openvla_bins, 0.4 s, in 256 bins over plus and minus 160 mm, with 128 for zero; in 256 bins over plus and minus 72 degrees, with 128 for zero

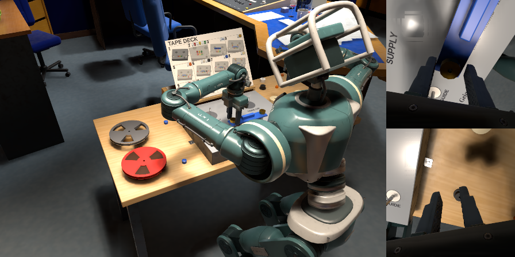R 458 -222 1417, 2 81 58, 57 -49 66, 26. L 169 -41 1252, 2 81 59, 56 48 -68, 41. Base. Camera 838, -2 -81 -59

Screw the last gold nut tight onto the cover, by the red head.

128 128 128 128 128 128 60 128 128 128 126 62 80 96 128 128 128
